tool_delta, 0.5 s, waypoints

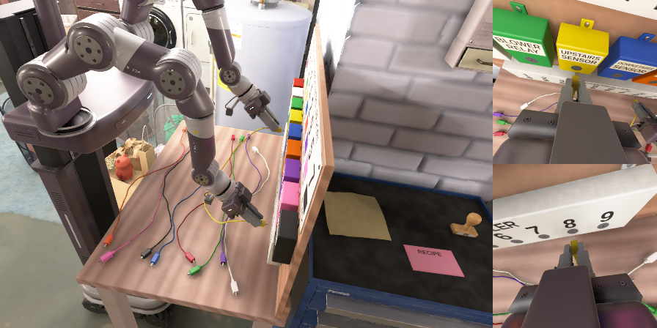R 89 681 573, 70 70 -12, -17 0 -99, 13. L 137 514 850, 70 71 -12, -17 0 -99, 13. Base. Camera 769, 5 63 77, 100 -8 0

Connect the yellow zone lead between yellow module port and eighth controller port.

R511500511500500500487 L511499511500500500487 B500500500
